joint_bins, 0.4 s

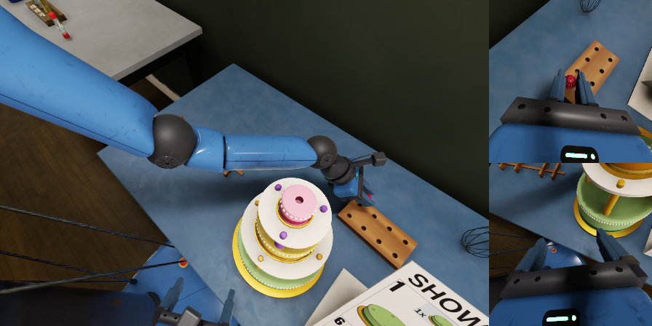R joints 2 -51 137 41 -63 113, 227 -90 154, 42 57 -71, 81 -59 0, 94. L joints -18 29 51 28 -37 141, 690 -55 82, 56 -49 -67, -66 -75 0, 23. Torso joints 768. Base. Camera 302 -142 669, 20 47 -86, 91 -42 -2

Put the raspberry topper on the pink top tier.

129 128 128 128 127 127 255 139 104 218 145 40 101 0 128 128 128 128
